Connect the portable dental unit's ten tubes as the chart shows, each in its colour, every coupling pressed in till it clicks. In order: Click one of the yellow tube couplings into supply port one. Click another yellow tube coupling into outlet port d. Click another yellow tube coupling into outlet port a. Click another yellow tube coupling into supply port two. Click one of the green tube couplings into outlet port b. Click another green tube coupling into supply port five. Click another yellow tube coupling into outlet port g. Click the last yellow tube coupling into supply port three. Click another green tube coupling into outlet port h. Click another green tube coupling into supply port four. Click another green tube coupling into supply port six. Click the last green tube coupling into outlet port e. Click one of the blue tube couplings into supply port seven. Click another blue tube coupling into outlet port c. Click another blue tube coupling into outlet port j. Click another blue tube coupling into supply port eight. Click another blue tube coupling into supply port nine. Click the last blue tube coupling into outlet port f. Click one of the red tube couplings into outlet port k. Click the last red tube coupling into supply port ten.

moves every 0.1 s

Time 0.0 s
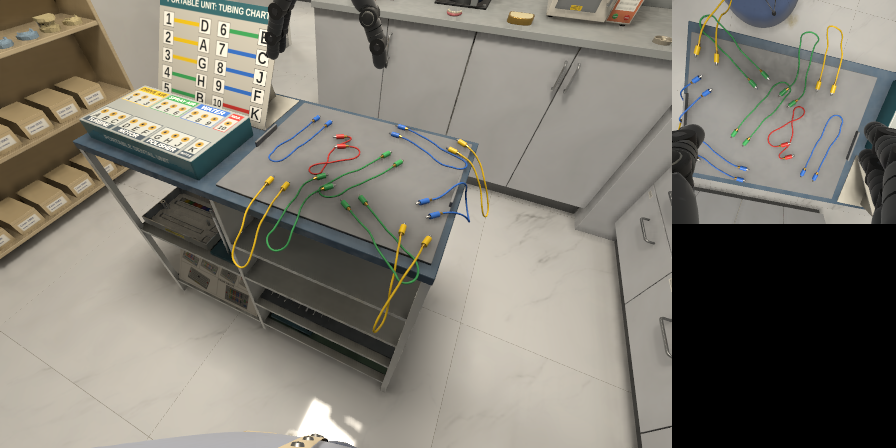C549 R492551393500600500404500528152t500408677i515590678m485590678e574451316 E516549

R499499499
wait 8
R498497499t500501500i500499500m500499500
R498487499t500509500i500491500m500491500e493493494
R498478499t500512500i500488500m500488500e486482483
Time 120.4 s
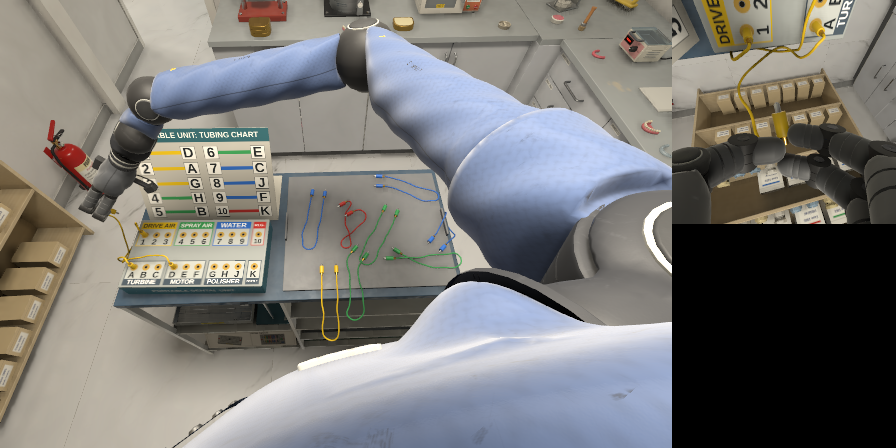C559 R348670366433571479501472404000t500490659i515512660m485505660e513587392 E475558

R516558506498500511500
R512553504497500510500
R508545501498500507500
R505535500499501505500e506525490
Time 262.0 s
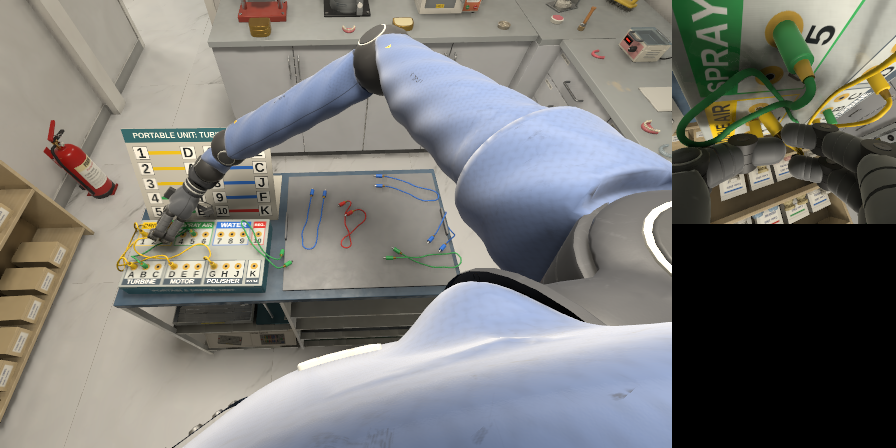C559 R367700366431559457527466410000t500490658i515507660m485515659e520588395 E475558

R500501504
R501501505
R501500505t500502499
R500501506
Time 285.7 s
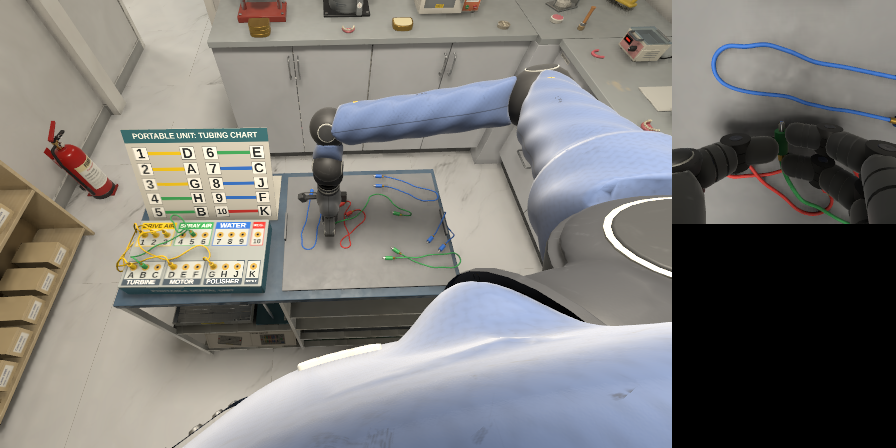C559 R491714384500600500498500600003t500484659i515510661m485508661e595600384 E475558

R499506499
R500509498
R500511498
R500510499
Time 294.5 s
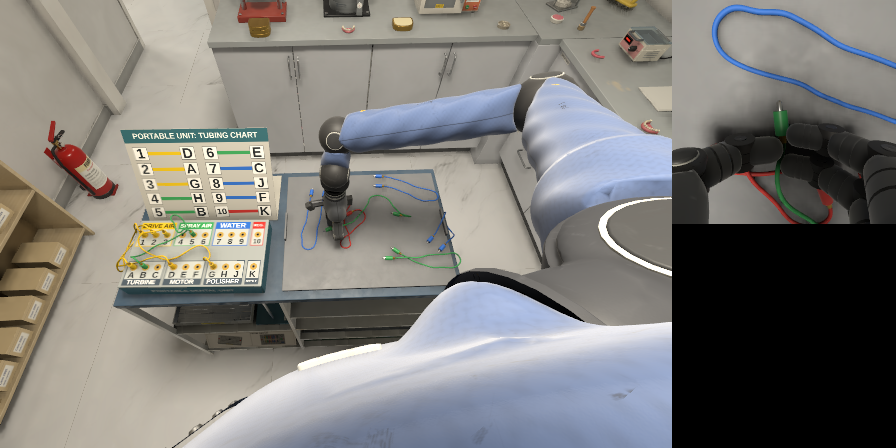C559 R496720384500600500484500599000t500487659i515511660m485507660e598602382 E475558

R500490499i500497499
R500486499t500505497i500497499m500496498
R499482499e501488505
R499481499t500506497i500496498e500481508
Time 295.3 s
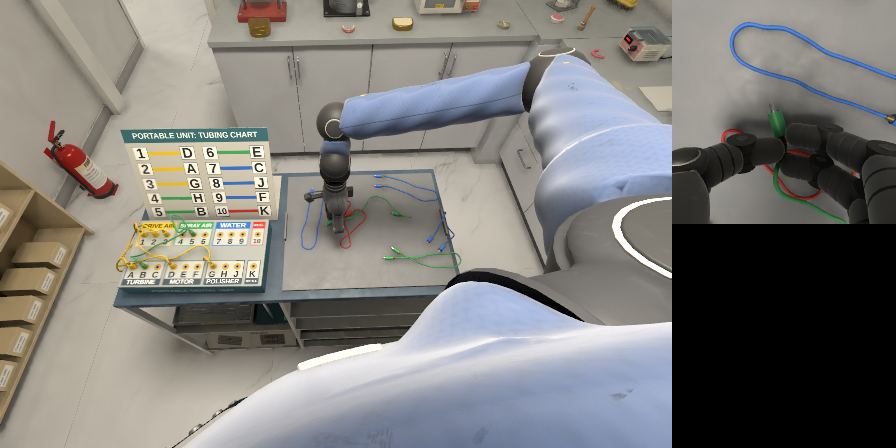C559 R496711384500600500484500599000t500489659i515510660m485507660e598593386 E475558

hold
hold
R499486499e501487504
R499471499500499500500e502471509
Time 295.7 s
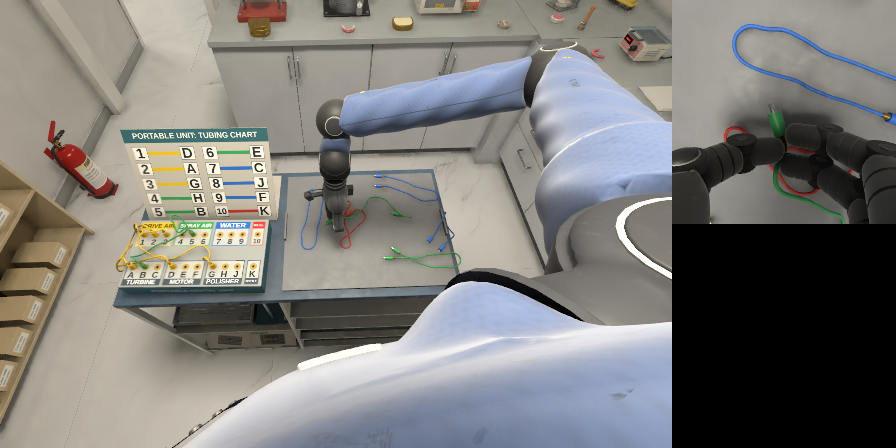C559 R495707384500600500483500599000t500489659i515510660m485507660e598591386 E475558

R497449499501496501500t500506496i500496498m500495497e507465508
R496430498500491504500e515463503
R493419497499484510500t500507496i500495498m500494497e533462494
R490416497499477517500t500508495i500494497m500493496e550464483
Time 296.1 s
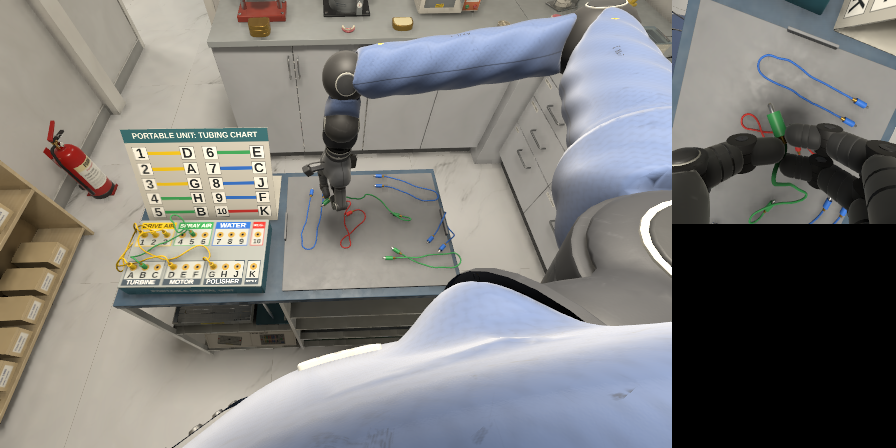C559 R493676384488599499466497594000t500489658i515510660m485507660e606574387 E475558

R489416497500473520500t500509495i500493497m500492496e554468477
R487415498501472521500t500510494i500492496m500491495e548470476
R486415499501472520500t500511493i500491495m500491495e540471478
R487415499502472518500t500511493m500491495e533474480
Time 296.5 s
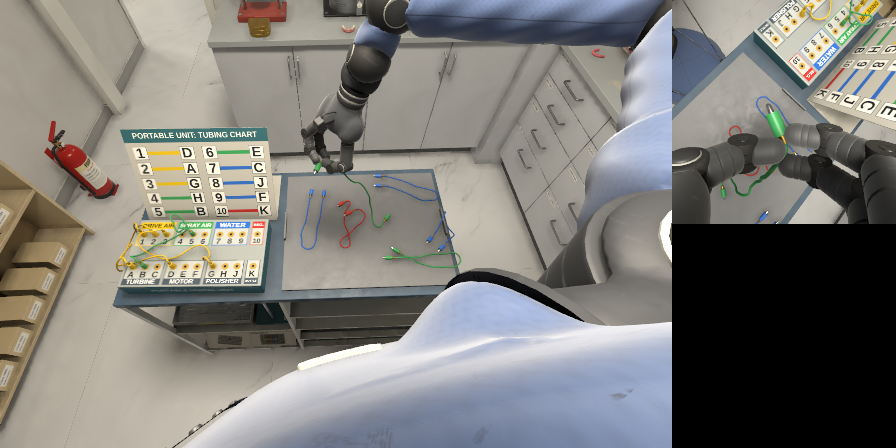C559 R487639383462592491433479572000t500490658i515509660m485506660e624560379 E475558

R489415499504473517500e526476484
R494419498505473515500e521478486
R501435495508474513500i500491495m500491495e521484484
R507454493510475511500
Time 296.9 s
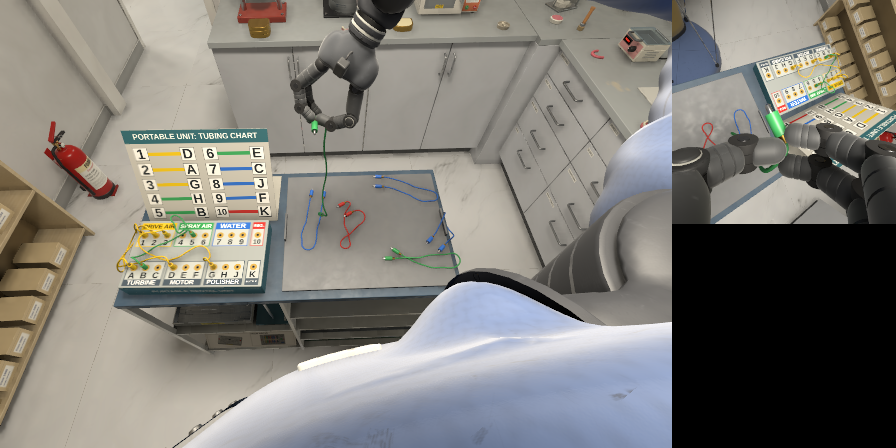C559 R486609382449585483417458538000t500490658i515509660m485506660e634550373 E475558

R512475490512475508500
R515489489515476507500
R516498488516476507500
R516499487516476506500
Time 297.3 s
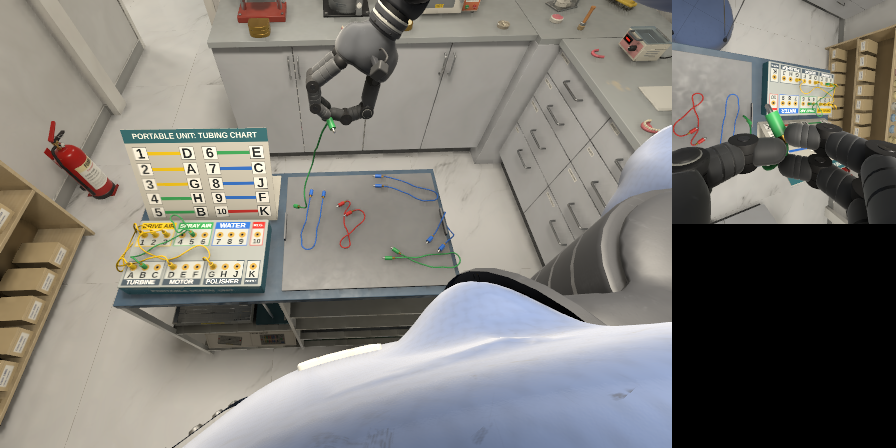C559 R493605378447583483417445494000t500490658i515509660m485506660e642549366 E475558

R516499487516477505500
R515498487516477505500
R515498487516477506500
R516499487516477505500
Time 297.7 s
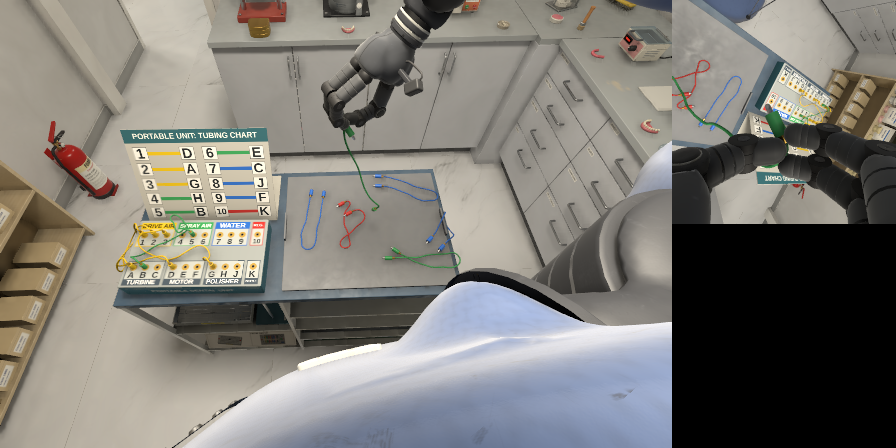C559 R500604373445582485431445453000t500490658i515509660m485506660e650549358 E475558

R517499487517477505500
R516499487516478505500
R516499487514481504500
R515500487512486503500
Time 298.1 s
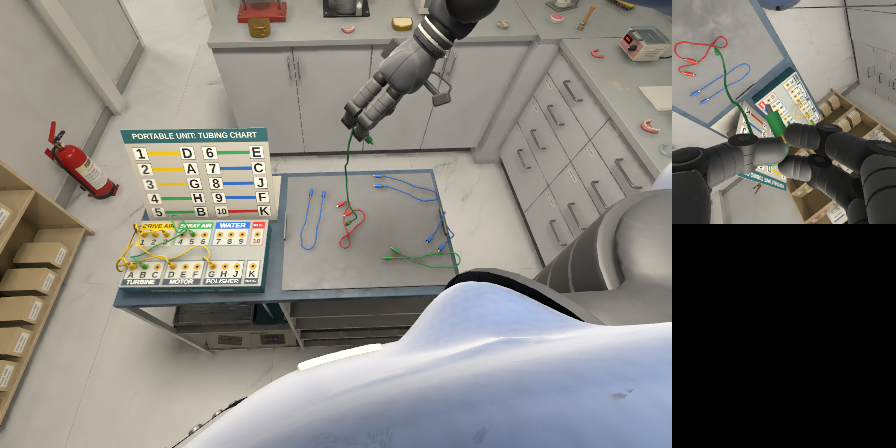C559 R508605368444582487454456423000t500490658i515509660m485506660e658548349 E475558

R515505487508492502500
R515513486504497502500
R513527487503500503500t500509494
R505539488503501503500t500506496i500495497m500495497
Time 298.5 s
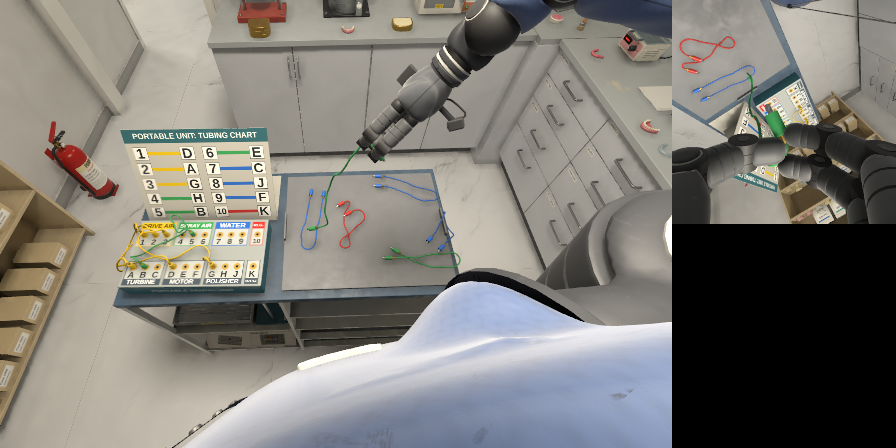C559 R513614363441580491459461418000t500490658i515509660m485506660e666549337 E475558

R479547492502501503500t500507496i500494497m500494497
R453549495500501503500t500508495i500493496m500493496
R440543498499501502500t500509495i500492496m500492496
R439533498t500510494i500491495m500491495e458523551
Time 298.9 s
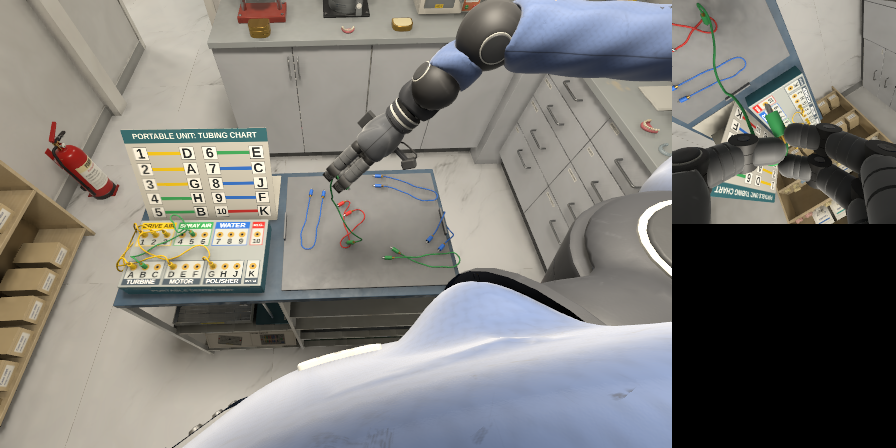C559 R493634362439578490460459418000t500490658i515509660m485506660e655557351 E475558

R440528496500500501500t500511493e455523548
R440527495501501502500e451525544
R439528494502501502500
R437529495502501502500
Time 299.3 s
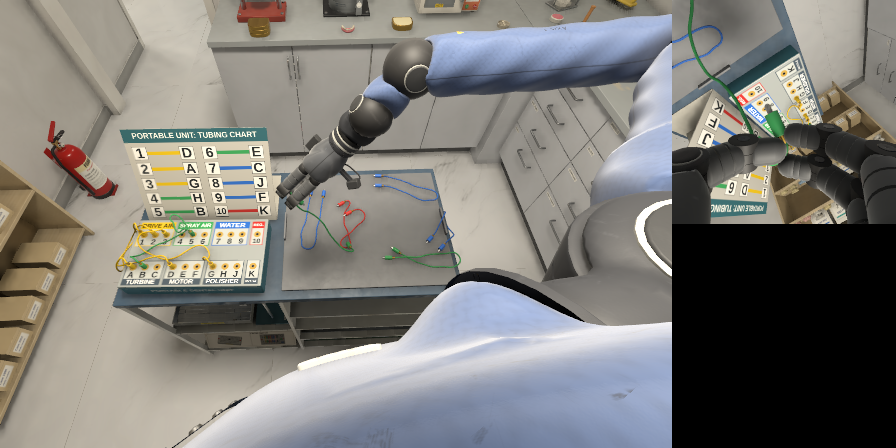C559 R467647360437577491461459418000t500490658i515509660m485505660e632568373 E475558

R434531496503502503500
R431533495504502503500e440539527
R430535493505502503500e438541522
R429538487506503504500e437546515
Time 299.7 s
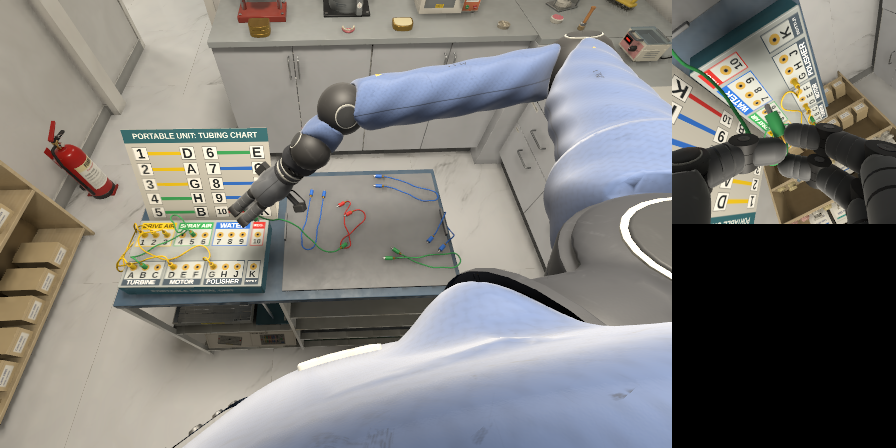C559 R437663358434575496461462416000t500491658i515509660m485505660e604585386 E475558

R428540481506504506500m500491495e439553506
R438543477508504507500e451558494
R455547473509504508500i500491495e471561482
R474545476507503506500
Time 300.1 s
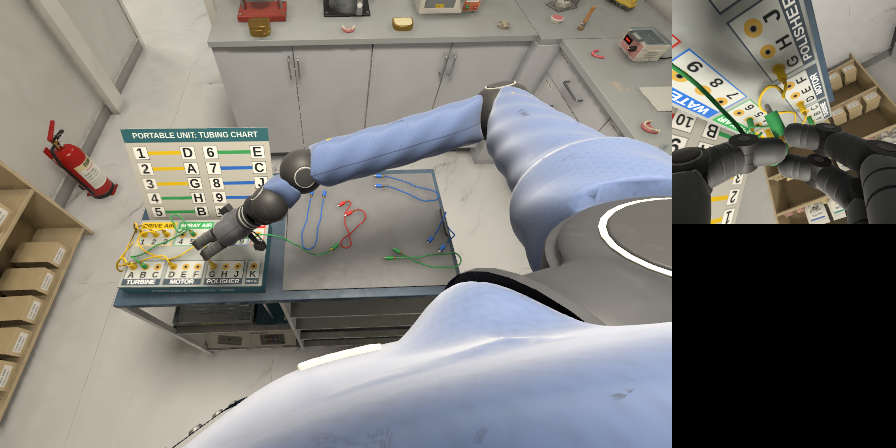C559 R414683348428569506461467414000t500491658i515509660m485505660e582609385 E475558

R488540485
R495532492501501502500
R498525496
R498514499
